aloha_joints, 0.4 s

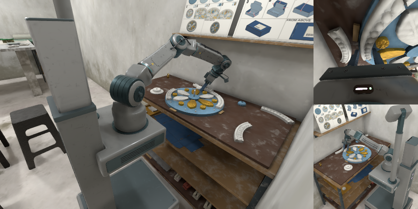R joints -19 65 -48 63 64 89 40, 686 57 47, -15 41 -90, -93 -36 0, 41. Torso joints 402. Base. Camera -199 -502 458, 55 68 -49, 78 -62 2
[-0.329, 1.138, -0.832, 1.102, 1.110, 1.550, 0.691, 0.37, 0.402, 0.000, 0.000, 0.000]

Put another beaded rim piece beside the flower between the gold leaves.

[-0.332, 1.122, -0.835, 1.104, 1.105, 1.557, 0.706, 0.37, 0.402, 0.000, 0.000, 0.000]
